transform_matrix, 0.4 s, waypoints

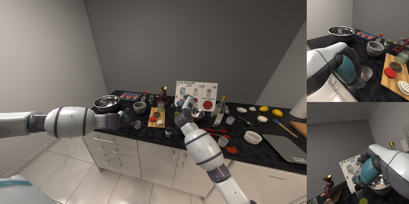R 875 79 1150, 80 47 -38, 60 -63 50, 46, tips 21 24 153, 30 90 155, 6 91 155. L 640 426 1019, 54 -30 -79, -49 -87 -1, 84, tips 21 -6 153, 30 -110 155, 5 -111 155. Base. Camera 135 33 1555, 80 31 -51, 37 -93 0
right matrix: 0.003 0.600 0.800 0.875 0.624 -0.627 0.467 0.079 0.782 0.498 -0.376 1.150; gripper: 0.046; thumb: 0.021 0.024 0.153; index: 0.030 0.090 0.155; middle: 0.006 0.091 0.155
left matrix: 0.684 -0.489 0.541 0.640 -0.388 -0.872 -0.298 0.426 0.618 -0.007 -0.786 1.019; gripper: 0.084; thumb: 0.021 -0.006 0.153; index: 0.030 -0.110 0.155; middle: 0.005 -0.111 0.155
base: 0.000 0.000 0.000

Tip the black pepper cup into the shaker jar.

right matrix: -0.046 0.602 0.797 0.945 0.738 -0.517 0.434 0.160 0.673 0.608 -0.420 1.122; gripper: 0.043; thumb: 0.022 0.027 0.153; index: 0.030 0.089 0.155; middle: 0.006 0.090 0.154
left matrix: 0.687 -0.490 0.537 0.640 -0.389 -0.872 -0.297 0.426 0.614 -0.005 -0.789 1.019; gripper: 0.085; middle: 0.005 -0.110 0.155
